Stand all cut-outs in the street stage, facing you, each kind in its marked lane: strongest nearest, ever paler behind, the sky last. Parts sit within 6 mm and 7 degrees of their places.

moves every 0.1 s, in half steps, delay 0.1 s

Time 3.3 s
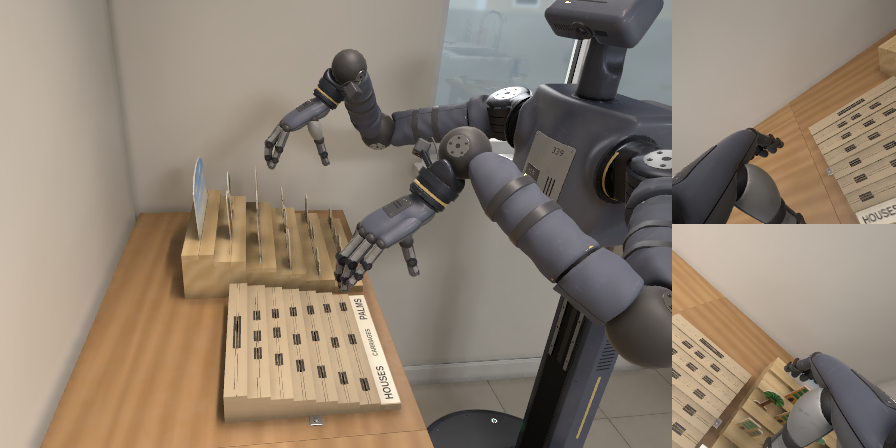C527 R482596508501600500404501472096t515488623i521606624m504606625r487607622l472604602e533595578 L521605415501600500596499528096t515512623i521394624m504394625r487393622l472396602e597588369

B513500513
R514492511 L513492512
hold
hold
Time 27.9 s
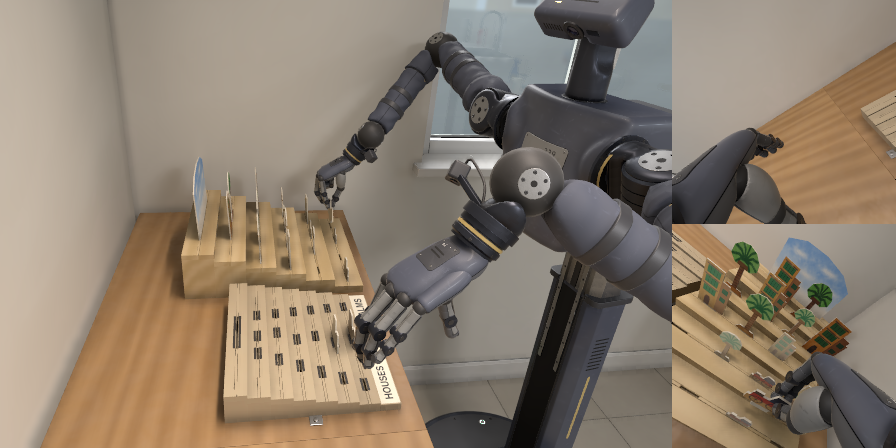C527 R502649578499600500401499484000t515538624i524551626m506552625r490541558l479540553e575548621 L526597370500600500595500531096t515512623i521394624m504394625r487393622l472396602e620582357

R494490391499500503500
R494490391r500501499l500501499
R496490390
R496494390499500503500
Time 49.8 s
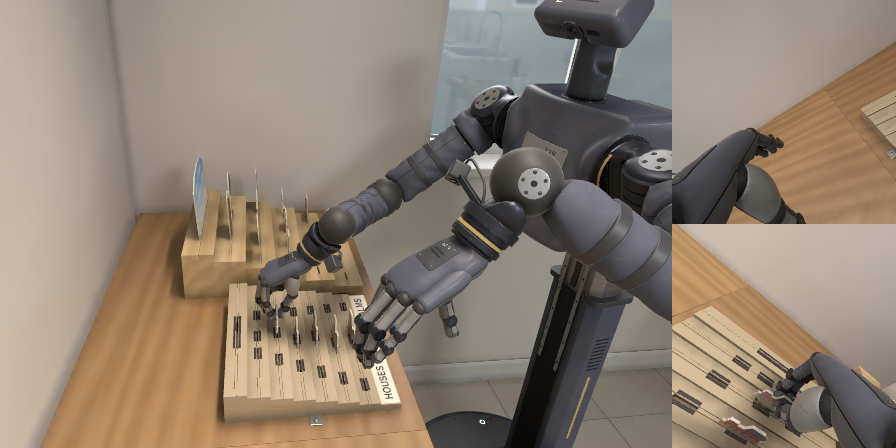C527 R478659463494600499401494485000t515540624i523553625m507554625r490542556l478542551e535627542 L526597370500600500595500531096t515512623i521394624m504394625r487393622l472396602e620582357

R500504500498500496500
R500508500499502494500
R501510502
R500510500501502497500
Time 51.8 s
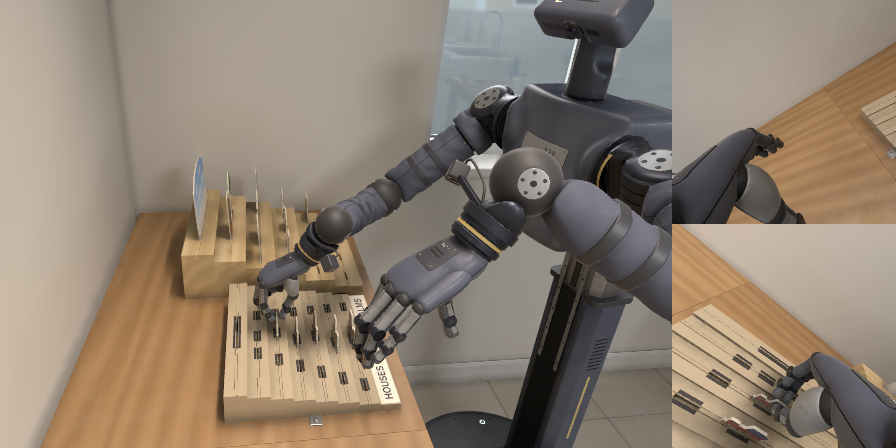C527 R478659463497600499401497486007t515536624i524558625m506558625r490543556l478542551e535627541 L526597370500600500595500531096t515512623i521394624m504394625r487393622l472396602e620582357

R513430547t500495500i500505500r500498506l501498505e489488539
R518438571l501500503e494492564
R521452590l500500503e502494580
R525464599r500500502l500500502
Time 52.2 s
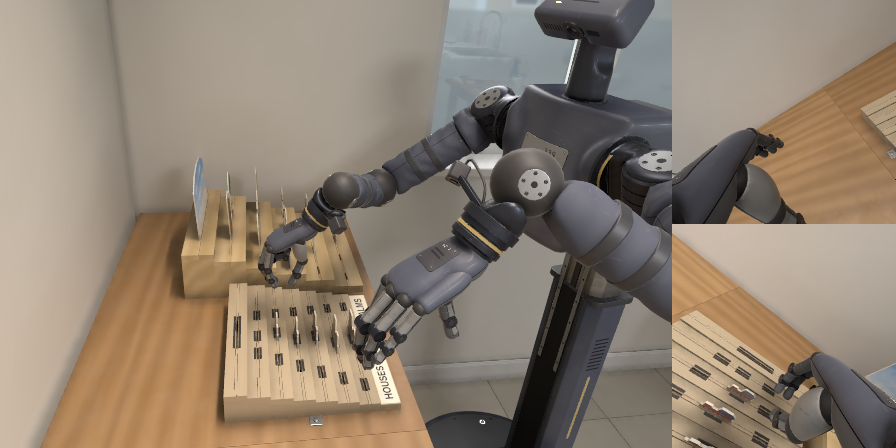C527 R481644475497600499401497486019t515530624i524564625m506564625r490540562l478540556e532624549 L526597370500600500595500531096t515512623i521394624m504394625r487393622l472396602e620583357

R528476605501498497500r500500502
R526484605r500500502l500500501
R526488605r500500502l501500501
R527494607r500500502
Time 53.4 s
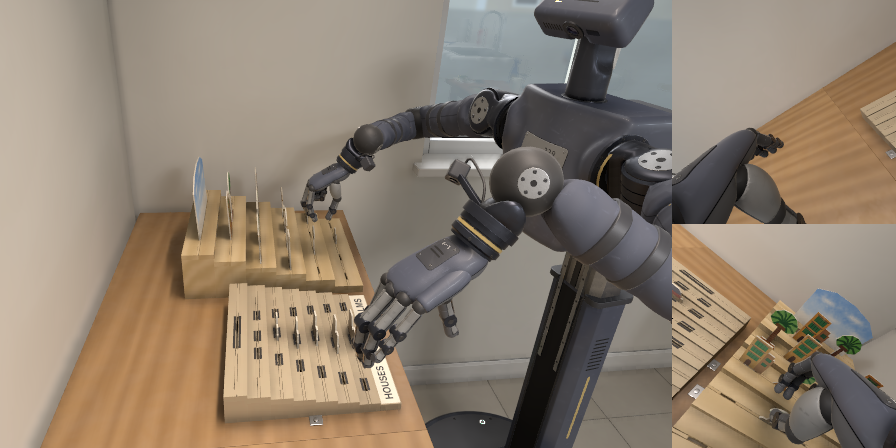C527 R498641543499600499401498485020t515530624i524564625m506564625r490540566l479539560e563599616 L526597370500600500595500531096t515512623i521394624m504394625r487393622l472396602e620582357

R514514563502498499500e505312518
R518522571e498304492
R523528589
R525534597
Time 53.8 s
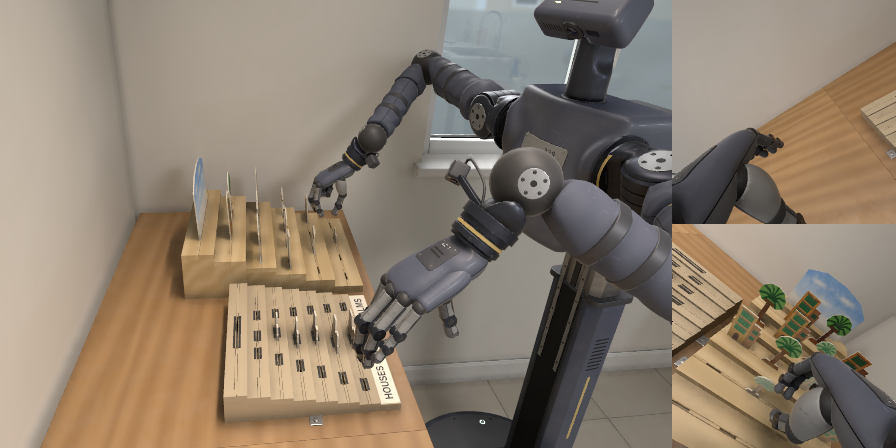C527 R502645556499600500401499484020t515530624i524564625m506564625r490540566l479539560e566560621 L526597370500600500595500531096t515512623i521394624m504394625r487393622l472396602e620583357

R525544593499500498500
R519550573
R513552547
R507548523
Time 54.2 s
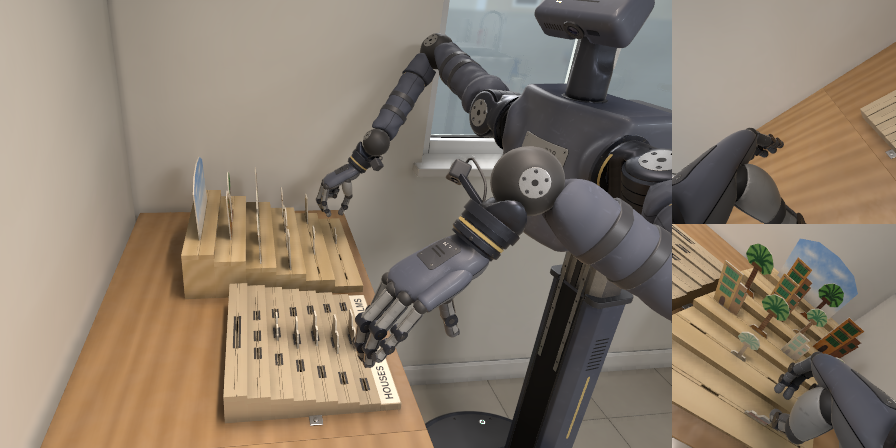C527 R507655577500600499401500484020t515530624i524564625m506564625r490540566l479539560e571549620 L527597370500600500595500531096t515512623i521394624m504394625r487393622l472396602e620582357

R502540508
R500526500
hold
hold
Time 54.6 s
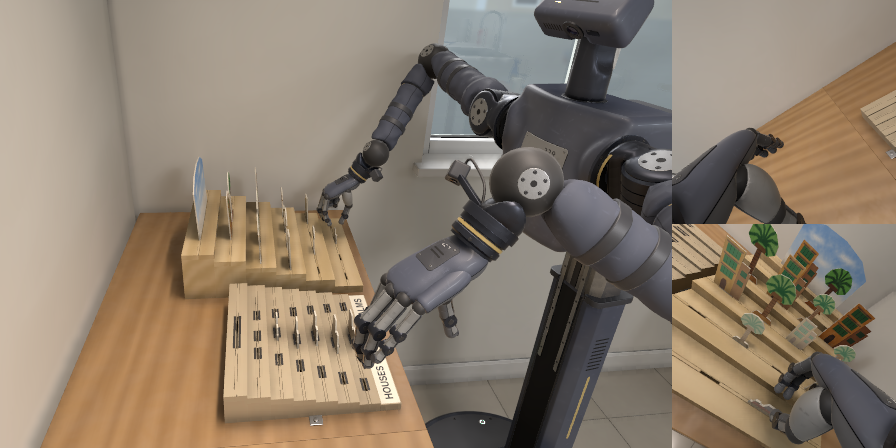C527 R507663578500600499401500484020t515530624i524564625m506564625r490540566l479539560e571556622 L526597370500600500595500531096t515512623i521394624m504394625r487393622l472396602e620582357

hold
R500512500
R501524502502500499500
R501532502
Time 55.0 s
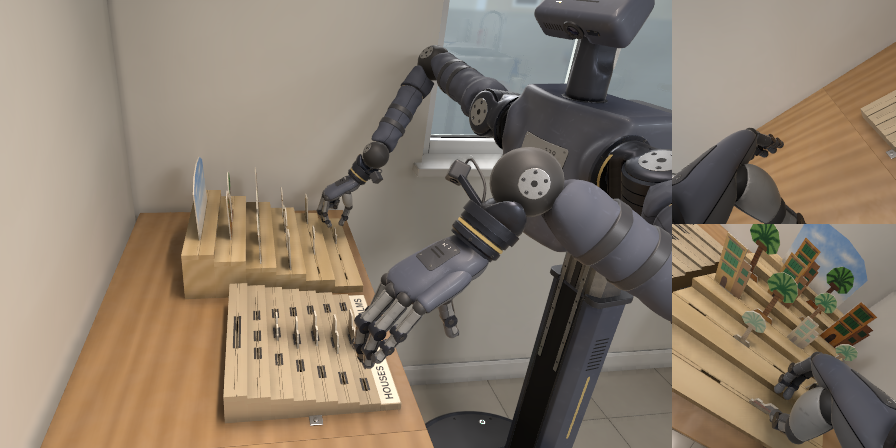C527 R507664578500600500401500484020t515530624i524564625m506564625r490540566l479539560e571557622 L526597370500600500595500531096t515512623i521394624m504394625r487393622l472396602e620582357

R500534500t500503500i500496500m500497500
R500530500t500504500i500495500
R502522499i500495500m500496501
R502512499t500503501i500495500m500496501
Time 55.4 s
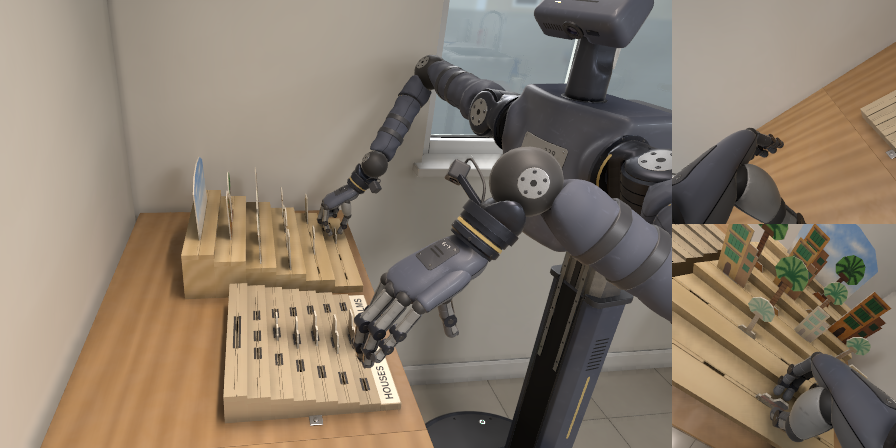C527 R507671579500600500401500484013t515533624i524560625m506561625r490540566l479539560e570564623 L526597370500600500595500531096t515512623i521394624m504394625r487393622l472396602e620582357

R500504500t500503500i500495500m500496500
Rt500504500i500495500m500494500
Rt500505500i500494500m500495500
Rm500495500
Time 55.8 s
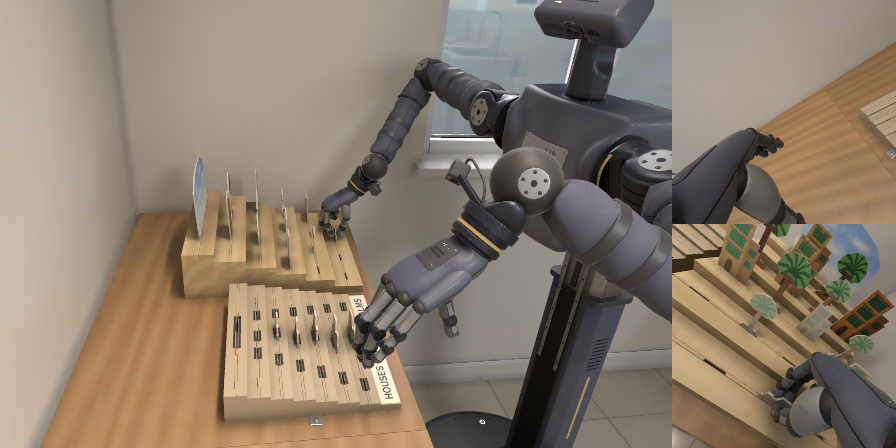C527 R507672579500600500401500484005t516536624i524555626m506557625r490540566l479539560e570565623 L526597370500600500595500531096t515512623i521394624m504394625r487393622l472396602e620582357

Rt499505500i499498500m500496500
Rt500506497i499496498m500497498
Rt501512495i498493497m499495497r500500497l501501498
R500496500t502517493i498491496m499493495
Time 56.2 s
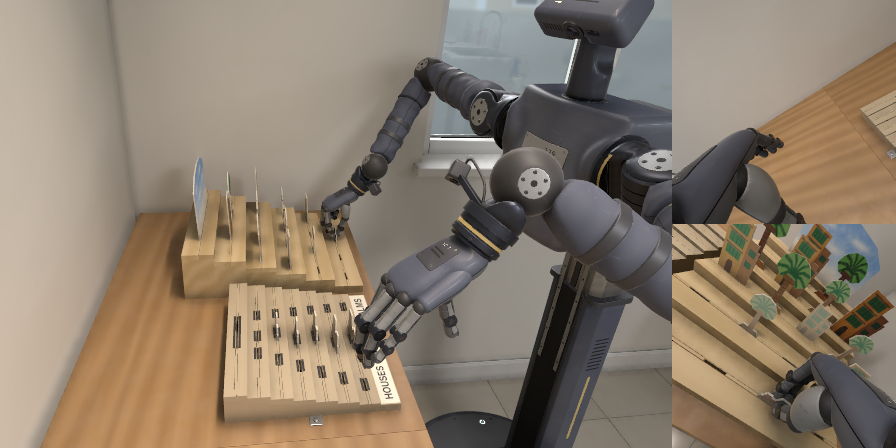C527 R507672578500600500401500484000t515538624i524552626m507553625r490540566l479539559e570565623 L526597370500600500595500531096t515512623i521394624m504394625r487393622l472396602e620582357

R500480500r500500497l501500497
R500458500r500500497l500500498
R499438494r500500497l500500498
R495426482r500500497l500500498
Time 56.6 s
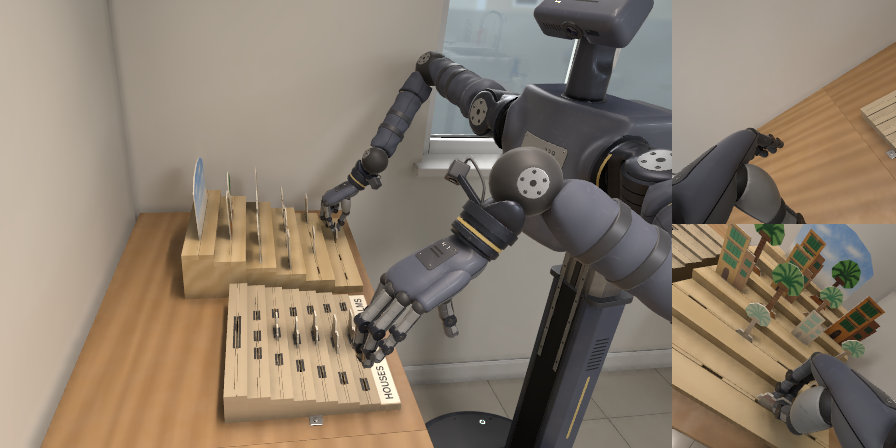C527 R507666578500600500401500484000t515539624i524551625m506552625r490540562l479540556e570561623 L526597370500600500595500531096t515512623i521394624m504394625r487393622l472396602e620582357

R487420462
R480420438498500501500i497492497m499493497r500501497l500501498e491462487
R476432420499500503500
R472446413r500501498l500501498
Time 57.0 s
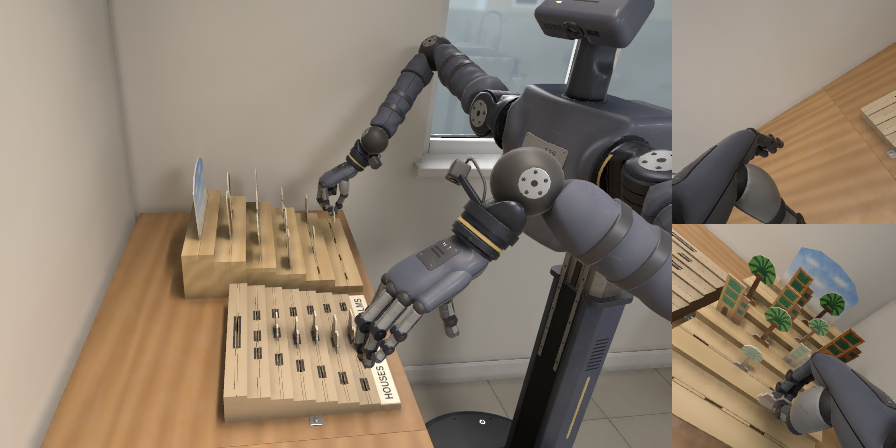C527 R505651570500600500401500484000t515539624i524552625m506552625r490540559l479540554e570550620 L527597370500600500595500531096t515512623i521394624m504394625r487393622l472396602e620583357

R476462420
R478474435r499501498l500501498
R478480444499500503500e497668504
R478482439e488694477
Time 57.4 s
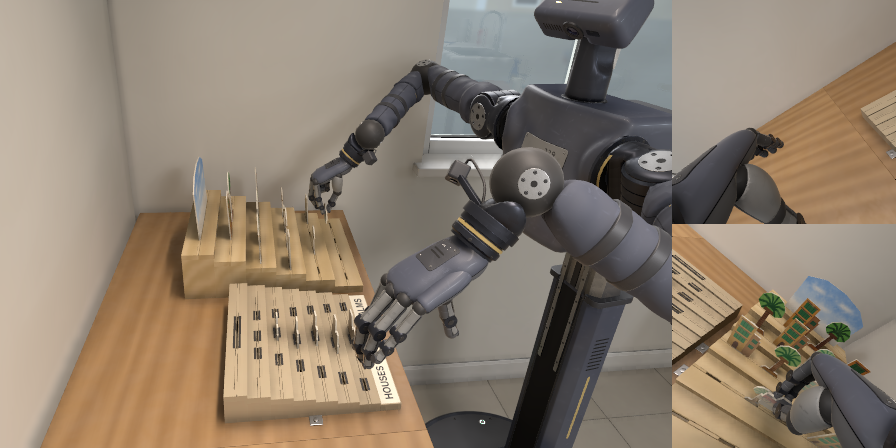C527 R499641552499600500401499484000t515539624i523552626m506552625r490542556l478541551e566567622 L526597370500600500595500531096t515512623i521394624m504394625r487393622l472396602e620583357

R475482423r500502499e460676444
R474484412e440638421
R468484402501500502500
R467488395
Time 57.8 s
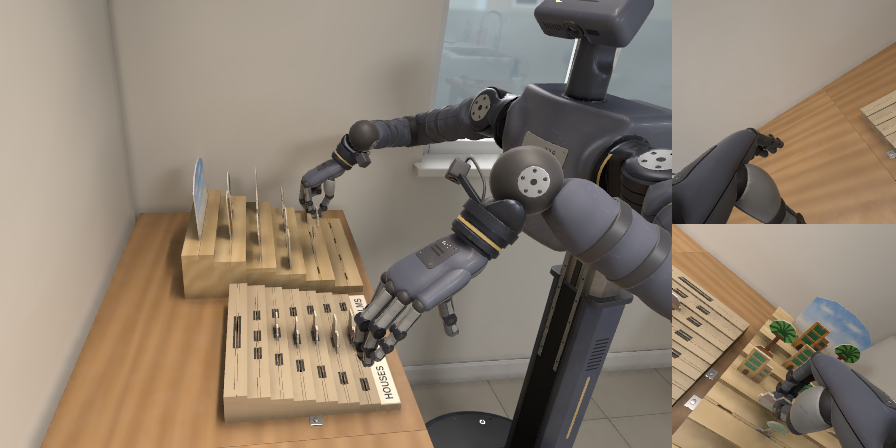C527 R494637535498600500401498484000t515539624i523552626m506552625r490543555l478542551e559604611 L526597370500600500595500531096t515512623i521394624m504394625r487393622l472396602e620582357

R466492394499500503500
R466494394
R466498394499500503500
R466502394
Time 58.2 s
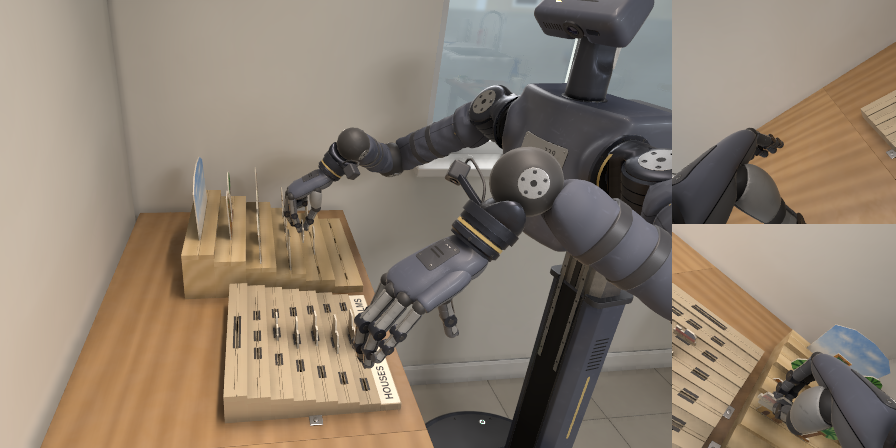C527 R486635512497600500401497484000t515539624i523552626m506552625r490543555l478542551e543618588 L526597370500600500595500531096t515512623i521394624m504394625r487393622l472396602e620582357

R467506395499500503500
R467510395
R467514395499500503500
R468520397
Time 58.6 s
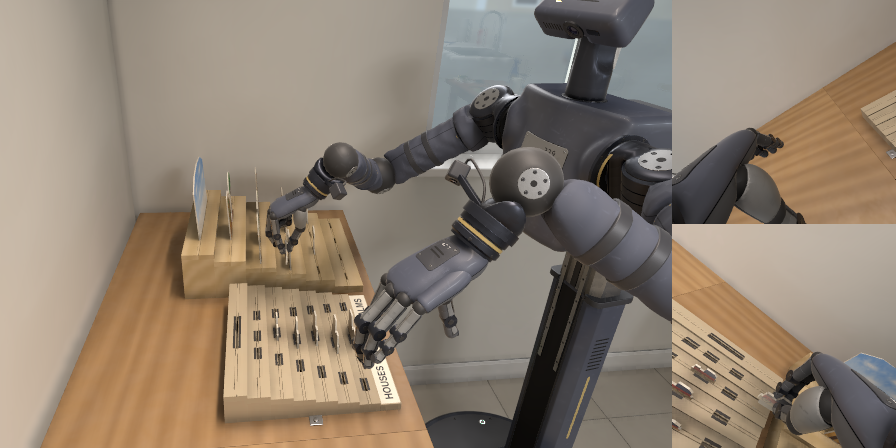C527 R479637488496600500401496484000t515539624i523552626m506552625r490543555l478542551e534621565 L526597370500600500595500531096t515512623i521394624m504394625r487393622l472396602e620582357

R469528399499500503500e483494412
R468536402e489492416
R471544412497500504500e497496423
R476552427
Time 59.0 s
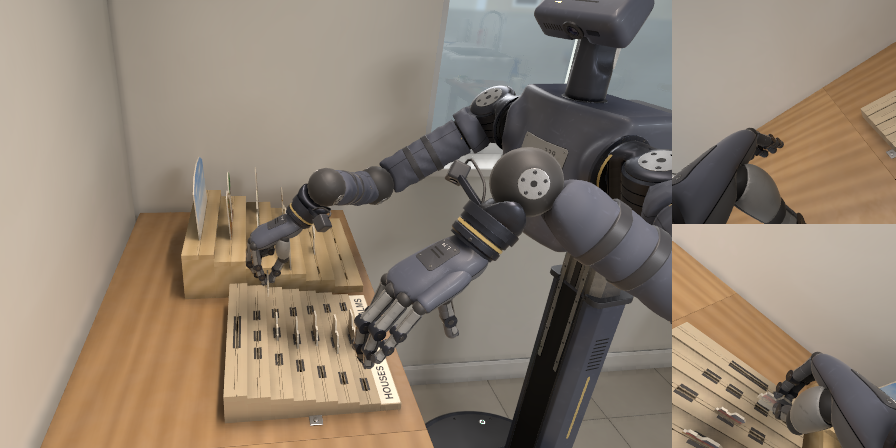C527 R472643466495600500401495484000t515539624i523552626m506552625r490543555l478542551e530620544 L526597370500600500595500531096t515512623i521394624m504394625r487393622l472396602e620582357

R484556454
R491554478
R496548493
R500536500
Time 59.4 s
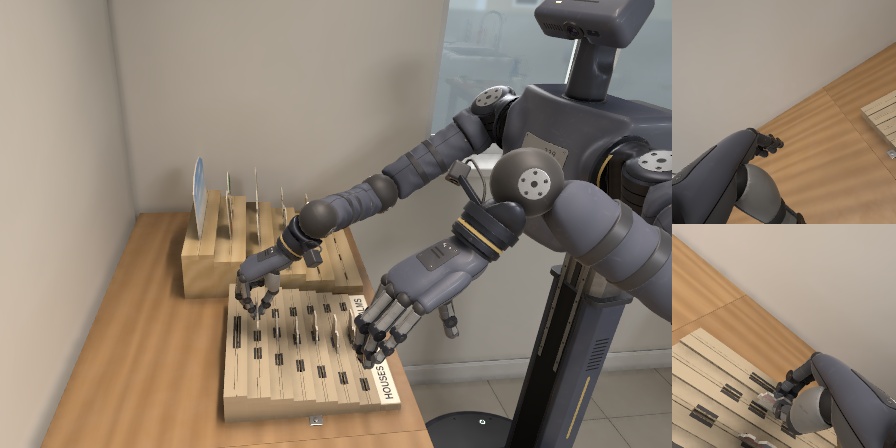C527 R469655457494600500401494484000t515539624i523552626m506552625r490543555l478542551e531621534 L526597370500600500595500531096t515512623i521394624m504394625r487393622l472396602e620582357

R501520502
hold
hold
hold
R498502501497500499500
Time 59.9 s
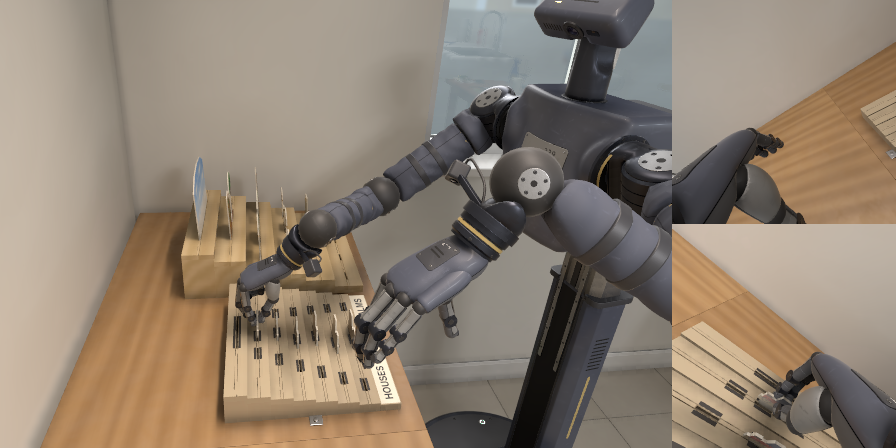C527 R469658457494600499401494484000t515539624i523552626m506552625r490543555l478542551e533623533 L526597370500600500595500531096t515512623i521394624m504394625r487393622l472396602e620582357

R498506501491498496500
R499508503490498494500
R501510502
R501510502
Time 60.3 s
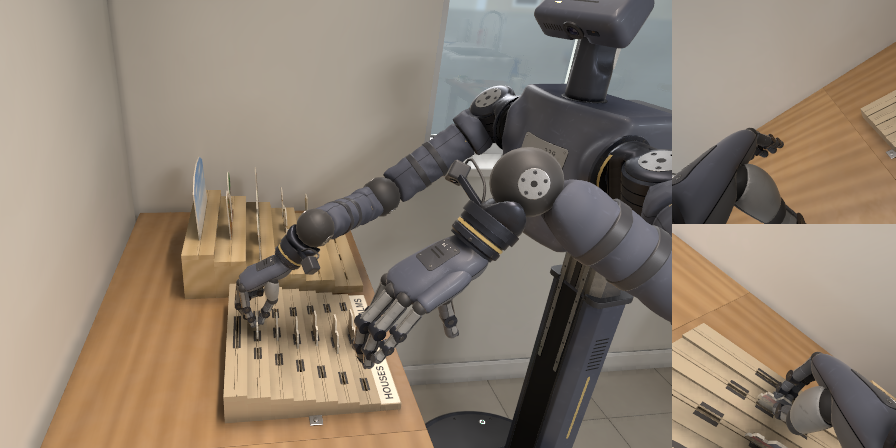C527 R469659457496600495401495484000t515539624i523552626m506552625r490543555l478542551e533624535 L526597370500600500595500531096t515512623i521394624m504394625r487393622l472396602e620583357

R500510500
R500510500
R500510500
R500512500
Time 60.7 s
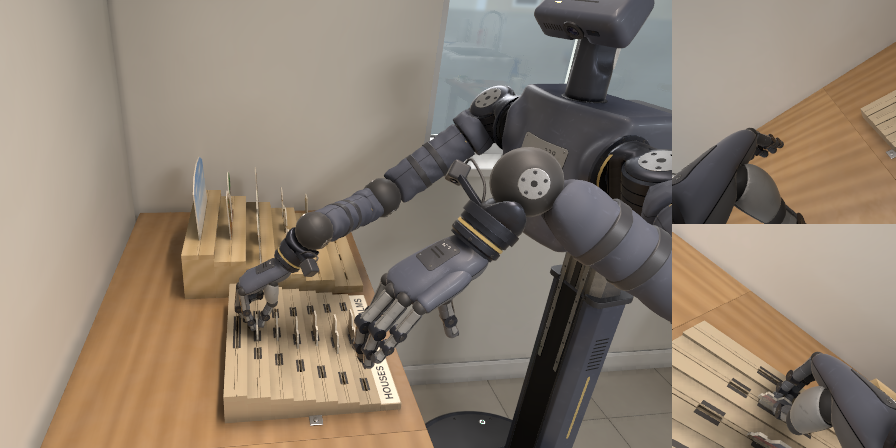C527 R469661457497600494401496484000t515539624i523552626m506552625r490543555l478542551e534624535 L526597370500600500595500531096t515512623i521394624m504394625r487393622l472396602e620582357

R500512500
hold
hold
R501502502
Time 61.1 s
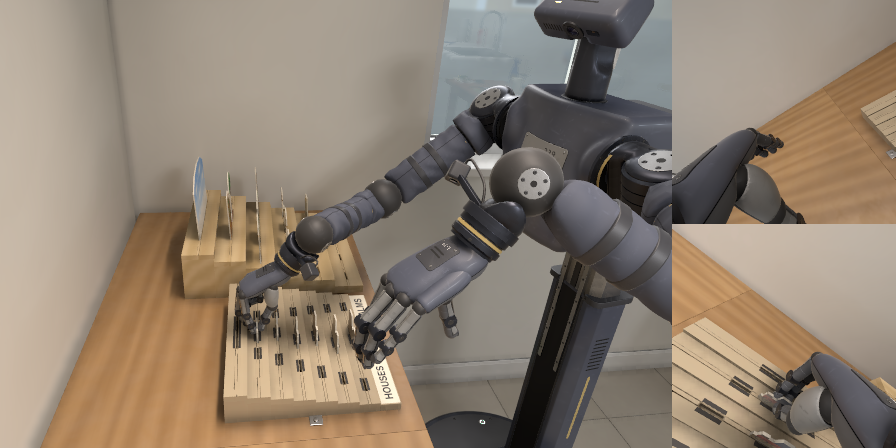C527 R469663457497600494401496484000t515539624i523552626m506552625r490543555l478542551e534625535 L526597370500600500595500531096t515512623i521394624m504394625r487393622l472396602e620582357

hold
Rt501515494i498491496m500494497
R500504500t501507498i499496499m500497499
Rt500499500i500501500m499500500
Rt500498500i500502500m500502500
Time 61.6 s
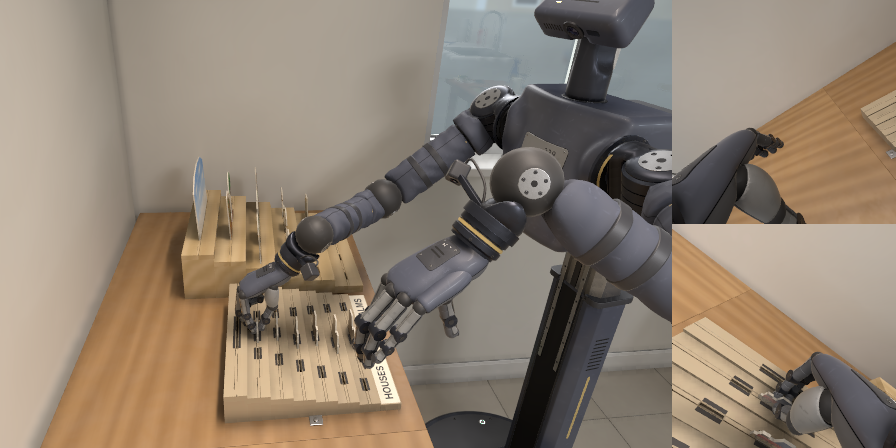C527 R469663457496600494401496484000t515539624i524552626m506552625r490543555l478542551e534625535 L527597370500600500595500531096t515512623i521394624m504394625r487393622l472396602e620582357

R500500500t500497500i500503500m500503500
R500486500t500497500i500504500m500504500
R500464500t500492500i500510500m500509500r500498502l500499502
R497442508t500494500m500508500r500499504l500499503
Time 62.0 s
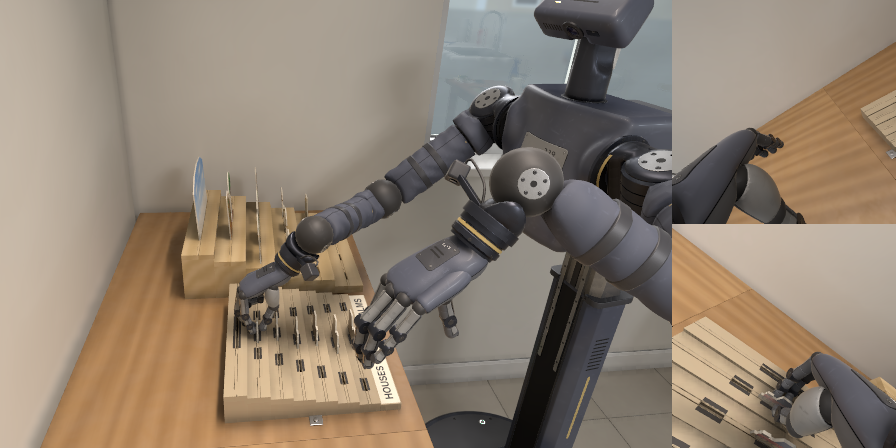C527 R469664457497600494401496484004t515536624i523555626m506555625r490543555l478542551e534625535 L526597370500600500595500531096t515512623i521394624m504394625r487393622l472396602e620583357

R497428521m501506500r500498507l501497504e479476520
R495424543l501499505
R490424565r500500504
R487432585502500499500r500500502l500500503
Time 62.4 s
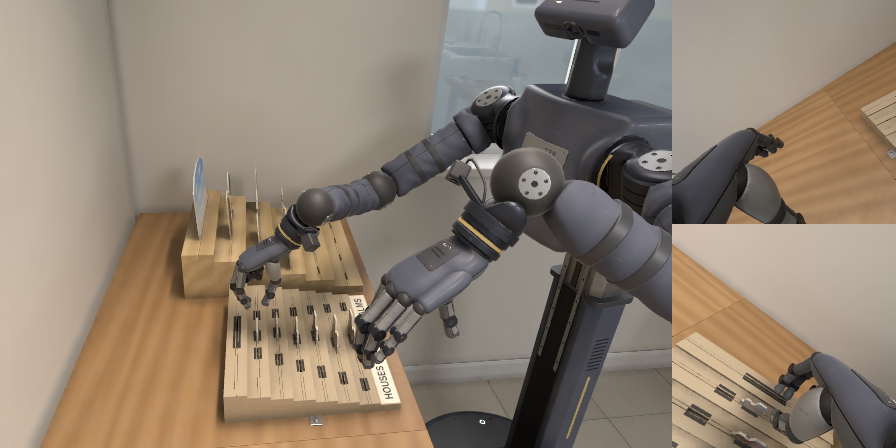C527 R468650460496600494401495484019t515530624i524564626m506563625r490541561l478539555e530621539 L526597370500600500595500531096t515512623i521394624m504394625r487393622l472396602e620582357

R487442594r500500502
R486450597502500499500l500500502
R485456599r500500502
R484460602504500498500r500499501e500478576
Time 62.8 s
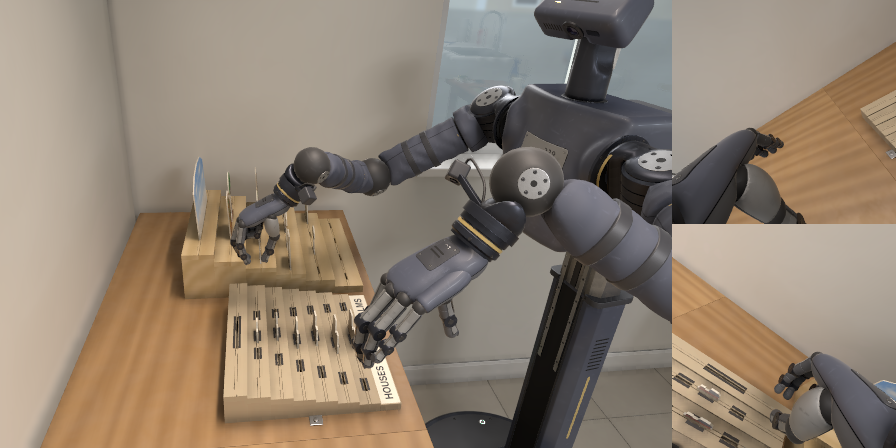C527 R465635481496600495401496484020t515529624i524564626m506564625r490541565l478539559e528617554 L526597370500600500595500531096t515512623i521394624m504394625r487393622l472396602e620582357

R485464604r500499501e505476576
R485466604e510478573
R485470604501500497500
R484474607
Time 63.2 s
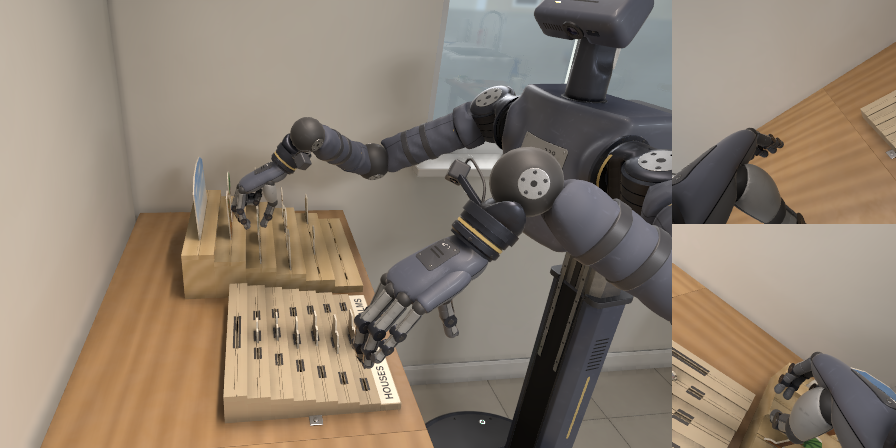C527 R462627504497600496401496484020t515529624i524564626m506564625r490540566l478539560e530613571 L526597370500600500595500531096t515512623i521394624m504394625r487393622l472396602e620583357

R484476607502500499500
R484478607
R484478607502502499500
R485480608
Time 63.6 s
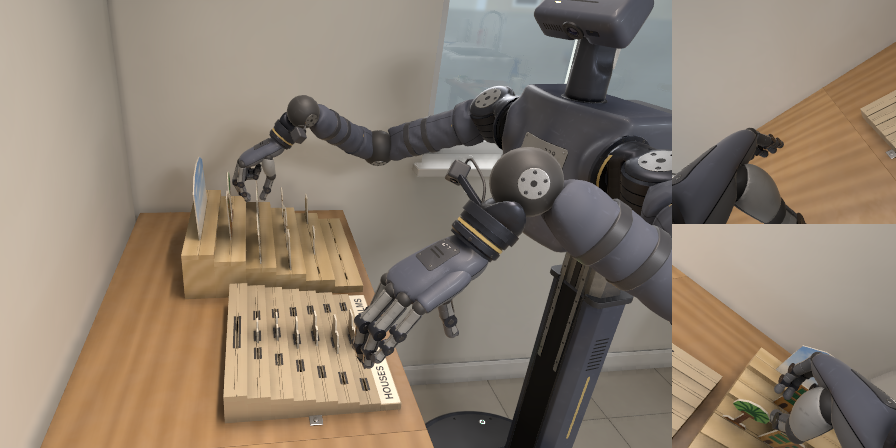C527 R458622527498600497401497483020t515529624i524564626m506564625r490540566l478539560e534608585 L526597370500600500595500531096t515512623i521394624m504394625r487393622l472396602e620583357

R485482608502500499500
R484486607
R484488607502500499500
R483490609504500498500
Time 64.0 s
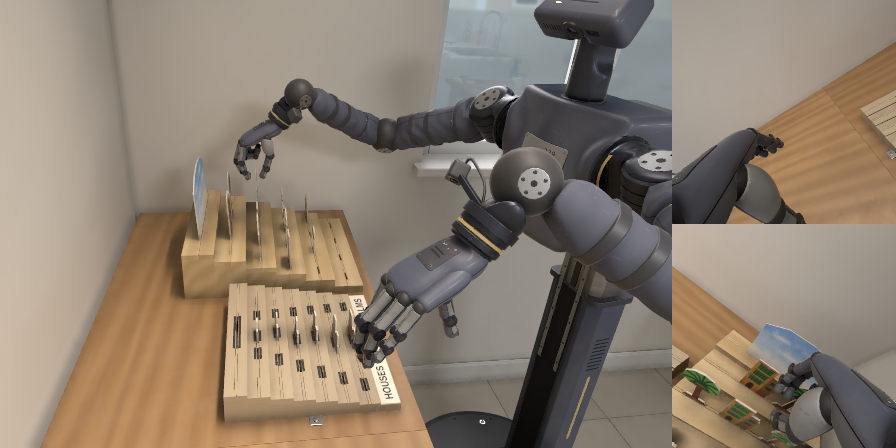C527 R455618548499600498401498484020t515529624i524564626m506564625r490540566l478539560e540603597 L526597370500600500595500531096t515512623i521394624m504394625r487393622l472396602e620583357

R483494609
R484500607
R487506603502502499500
R489514589
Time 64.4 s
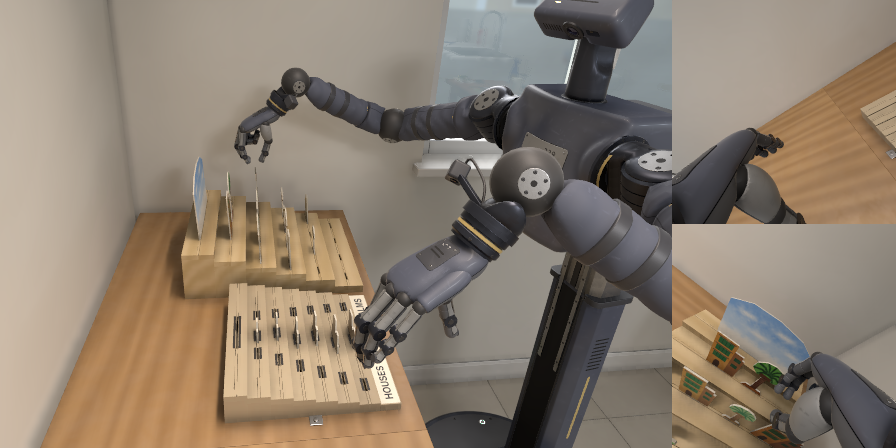C527 R451616575499600499401499484020t515529624i524564626m506564625r490540566l478539560e545598604 L526597370500600500595500531096t515512623i521394624m504394625r487393622l472396602e620583357

R490522568
R494530541e512496510
R498534519
R500526504
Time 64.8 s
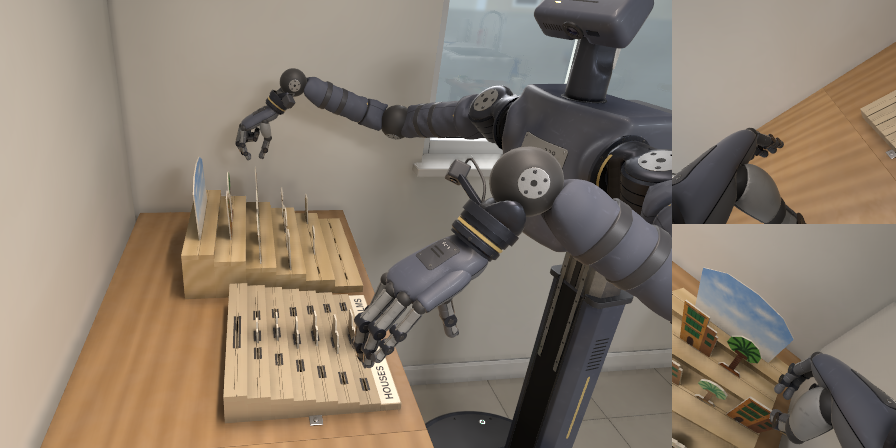C527 R449620589500600500401500484020t515529624i524564626m506564625r490540566l478539560e548596607 L526597370500600500595500531096t515512623i521394624m504394625r487393622l472396602e620582357

R500512500
hold
hold
R499502498
R500514500
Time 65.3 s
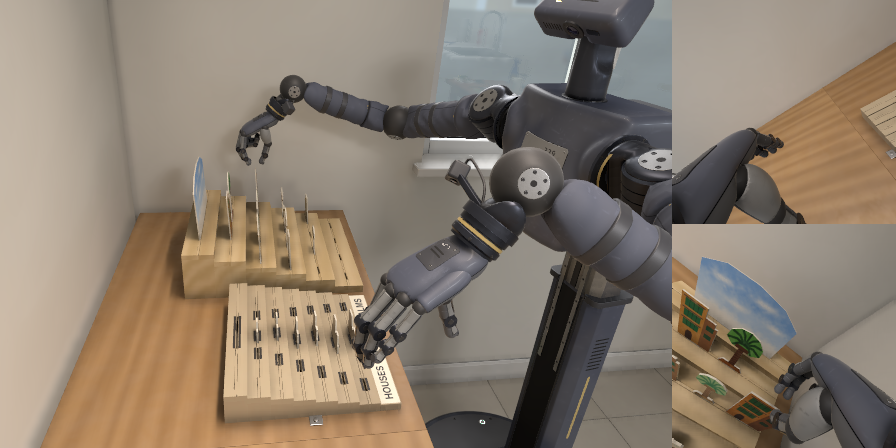C527 R449625591500600500401500484020t515529624i524564626m506564625r490540566l478539560e549597607 L526597370500600500595500531096t515512623i521394624m504394625r487393622l472396602e620582357

R502528499
R502538499
R500540500t500503500i500495499m500496500
R500534500t500504500i500494499m500495500
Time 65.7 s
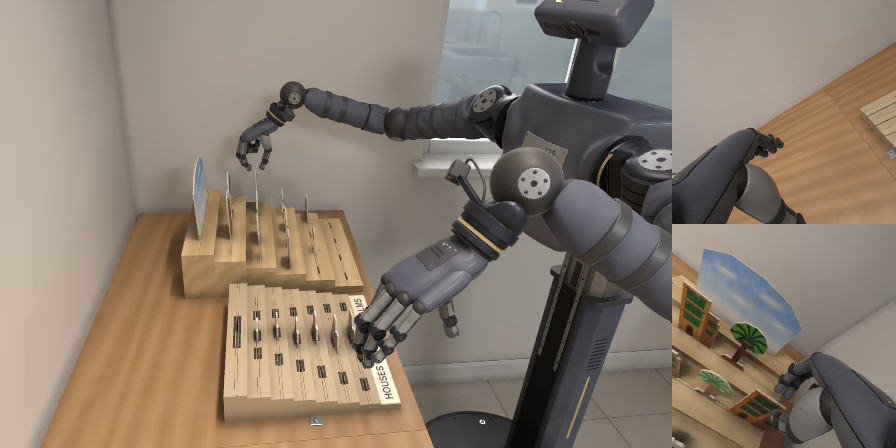C527 R449630591500600500401500484020t515529624i524564626m506564625r490540566l478539560e550599607 L526597370500600500595500531096t515512623i521394624m504394625r487393622l472396602e620582357

R500526500t500504500i500494500m500495500
Rt500504500i500496500m500495500
Rt500504500i500496500m500495500
R500500500i500495500m500495500
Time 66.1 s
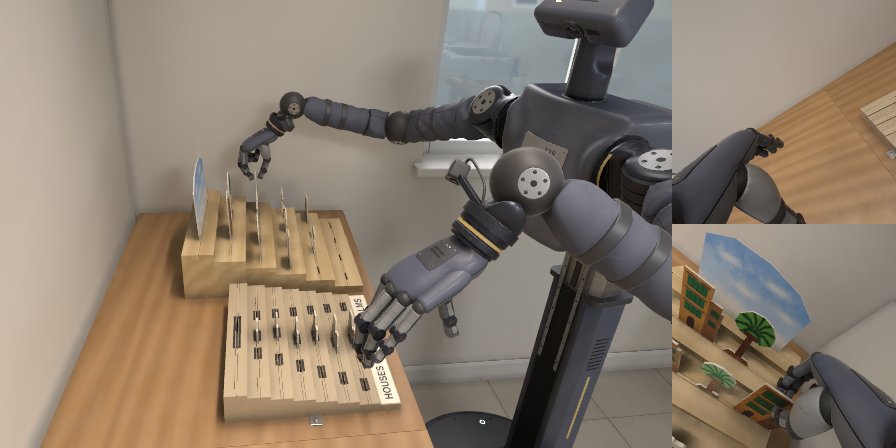C527 R449636591500600500401500484009t515534624i524557625m506558625r490540566l478539560e550601607 L526597370500600500595500531096t515512623i521394624m504394625r487393622l472396602e620582357

R500500500t500504500i500496500m500495500
Rt500504500i500495500m500496500
Rt501500500i500499500m500499500
Rt501506498i499497499m500497498r500500499l501500499
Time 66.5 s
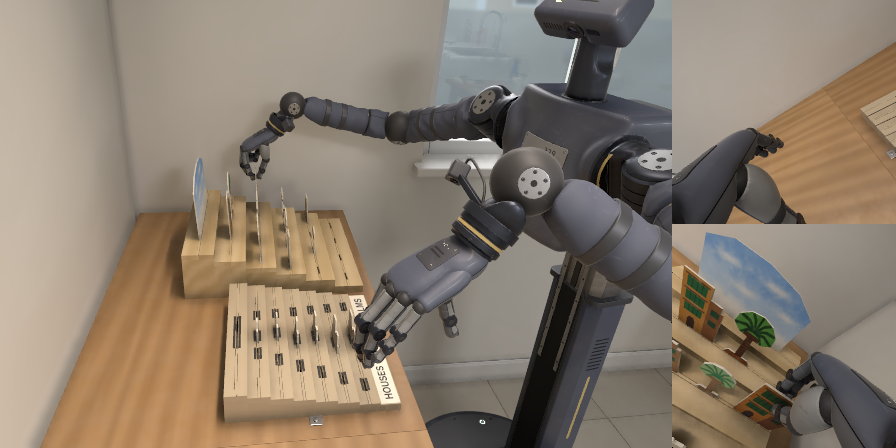C527 R449636591500600500401500484001t515537625i524553626m506553626r490540566l478539560e550601607 L526597370500600500595500531096t515512623i521394624m504394625r487393622l472396602e620582357

Rt501513495i498495497m499495496r500500497l501500497
R500496500t502517494i498493497m499493496
R500480500r500500497l501500497
R500458500i498492497m500492497r500500497
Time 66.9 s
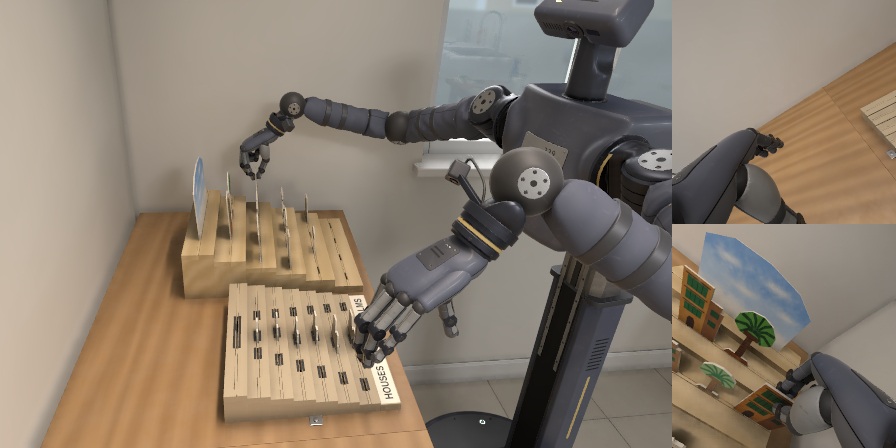C527 R449636591500600500401500484000t515539624i523552625m506552625r490540564l479539557e550601607 L526597370500600500595500531096t515512623i521394624m504394625r487393622l472396602e620582357

R502438499r500500497l500500498
R502424499t501515494m499492496r500500497l500500498
R503416496
R504416491r500501497l500501498
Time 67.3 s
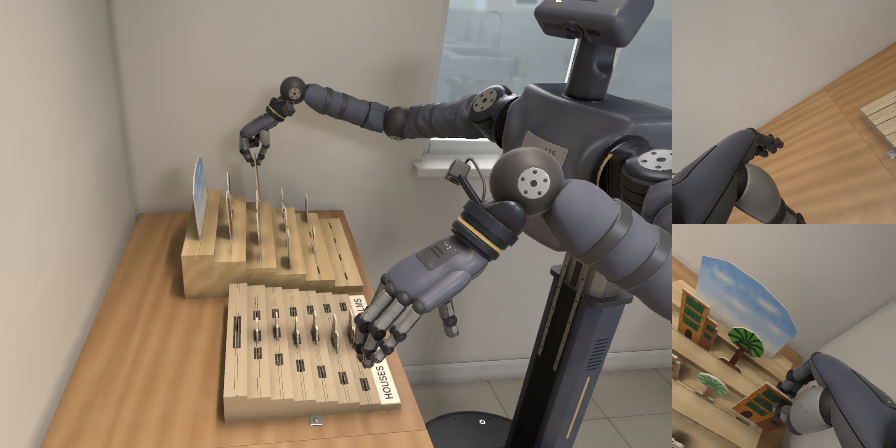C527 R449623591500600500401500485000t515539624i523552625m507552625r490540560l479540554e548597607 L526597370500600500595500531096t515512623i521394624m504394625r487393622l472396602e620582357

R512428474
R521442453499498503500
R534458429r500501499l500501498
R544470410
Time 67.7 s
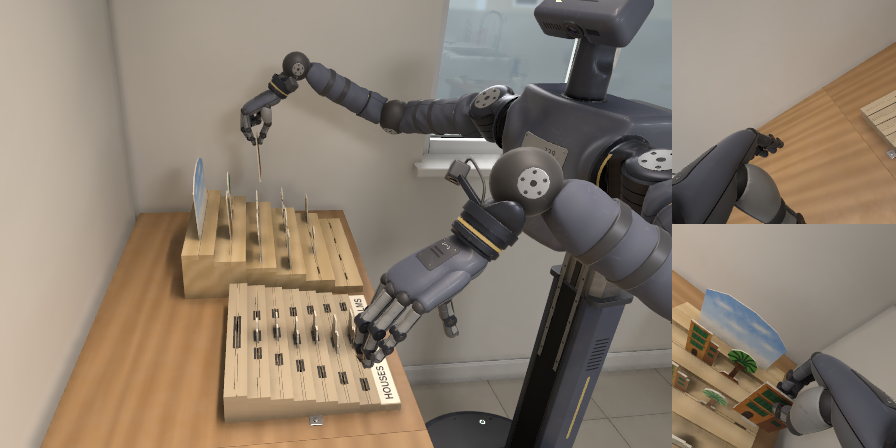C527 R452607585499600500401499484000t515539624i523552625m506552625r490541558l479541552e546593607 L526597370500600500595500531096t515512623i521394624m504394625r487393622l472396602e620582357

R547482402
R546490401500500500500r499501499
R547498398
R547502398498500501500
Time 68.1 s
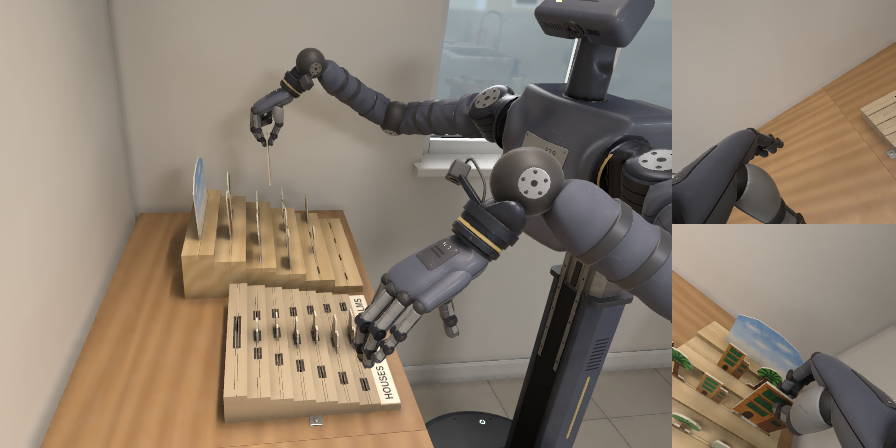C527 R462603565498600500401498484000t515539624i523552625m506552625r490542557l478541551e545594606 L526597370500600500595500531096t515512623i521394624m504394625r487393622l472396602e620582357

R547506398
R548508400
R548512400500500500500
R546514401
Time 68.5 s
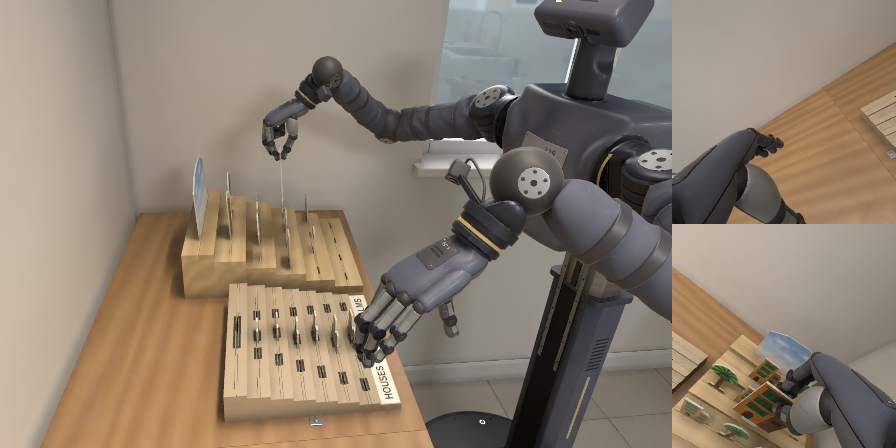C527 R472604542497600500401497484000t515539624i523552625m506552625r490542556l478541551e541599599 L526597370500600500595500531096t515512623i521394624m504394625r487393622l472396602e620582357

R546516401
R546518401498500501500e466520441
R546518401e468518436
R546520401e467508434
